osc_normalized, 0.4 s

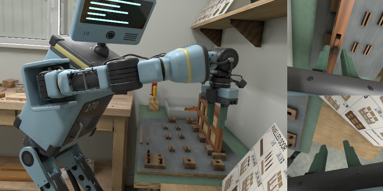R 646 -177 271, 0 0 -100, 82 -57 0, 35. L 535 473 262, 0 0 -100, -93 -36 0, 26. Base. Camera 700 -1040 504, -33 93 -18, 94 35 6

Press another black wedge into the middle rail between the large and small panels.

[0.000, 0.000, 0.000, 0.000, 0.000, 0.000, 0.36, -0.037, -0.214, 0.098, 0.000, 0.000, 0.000, 0.53, 0.000, 0.000, 0.000]
